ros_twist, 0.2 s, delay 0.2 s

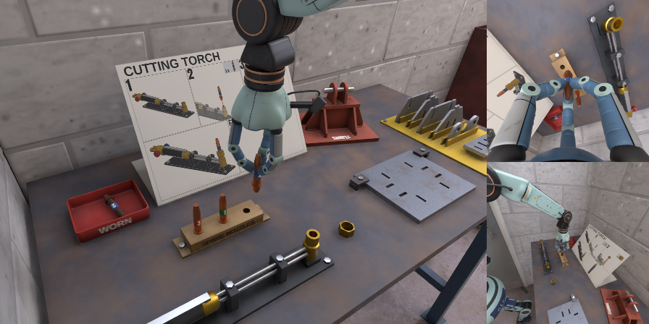R 429 235 156, 1 0 -100, -71 70 0, 8, tips 0 -12 146, 11 6 146, -11 7 146. Base. Camera -10 422 497, 77 -28 -58, -32 -95 2

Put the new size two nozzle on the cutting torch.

twist: {linear: {x: -0.199, y: -0.112, z: -0.001}, angular: {x: 0.00, y: 0.01, z: 0.45}}
gripper: {position: 0.000}
thumb: {thumb_x: 0.000, thumb_y: 0.000, thumb_z: 0.000}
index: {index_x: 0.000, index_y: 0.000, index_z: 0.000}
middle: {middle_x: 0.000, middle_y: 0.000, middle_z: 0.000}
cmd_vel: {linear: {x: 0.000, y: 0.000}, angular: {z: 0.00}}
